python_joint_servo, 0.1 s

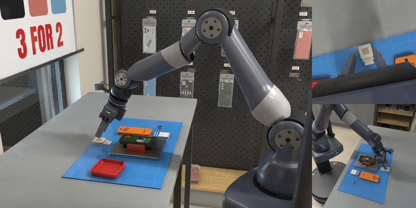R joints -22 44 74 10 36 160, 620 257 51, 37 27 -89, 58 -81 0, 45. Torso joints 431. Camera -278 862 518, 68 -66 -32, -70 -72 0
arm.servo_j([-0.391, 0.760, 1.287, 0.181, 0.633, 2.791])
arm.gripper.move(0.045)
torso.move(0.431)

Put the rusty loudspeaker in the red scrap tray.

arm.servo_j([-0.393, 0.649, 1.419, 0.178, 0.611, 2.800])
arm.gripper.move(0.032)
